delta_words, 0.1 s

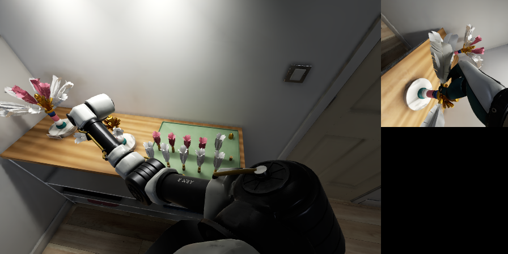R -404 530 495, 4 93 35, -99 0 11, 0, tips 15 36 124, 16 56 125, 6 46 63, -10 43 56, -22 42 51. Base. Head -46 46. Camera 1551, 0 72 70, 100 0 0

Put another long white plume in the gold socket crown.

R down 3 away 2 cw 2 open 1t501512496i502488496m500500500r500500500l500500500 B500500500 E501500
